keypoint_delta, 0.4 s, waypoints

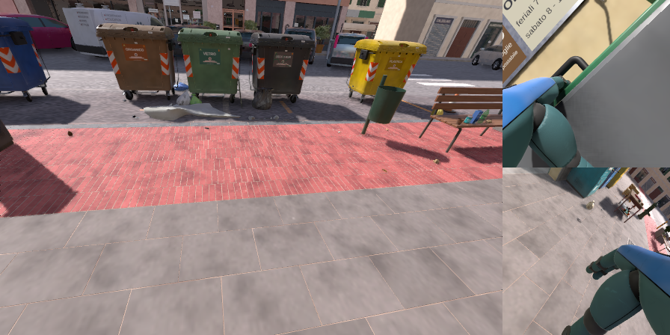R 1967 246 -637, 0 100 0, -98 0 -17, 96, tips 15 -12 123, 21 106 124, 4 106 125. L 2410 642 -1294, 14 60 -79, -11 80 59, 96, tips 15 36 106, 21 -131 106, 4 -132 107. Base. Camera 1512, 3 56 83, 100 -5 0

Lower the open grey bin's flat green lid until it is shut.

R500500500 L492481548501501501501502500t500500500i499502502m500502501 B500500500
